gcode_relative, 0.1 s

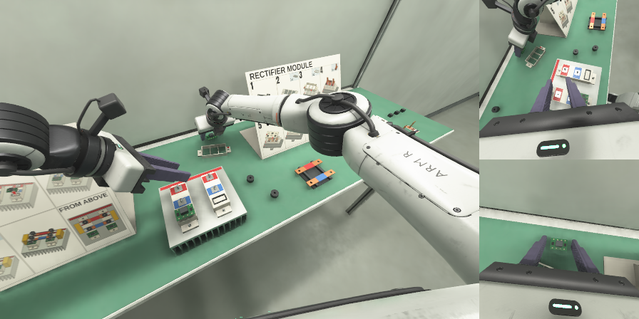R 726 21 18, 55 17 -82, 30 -95 0, 64. L 430 95 148, 40 -47 -79, -77 -64 0, 35. Base. Camera 149 -12 474, 67 -10 -73, -15 -99 0

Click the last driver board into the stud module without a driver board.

T1 G91 G1 X0.0 Y0.0 Z0.0 A0.0 B0.0 C0.0 S31.4
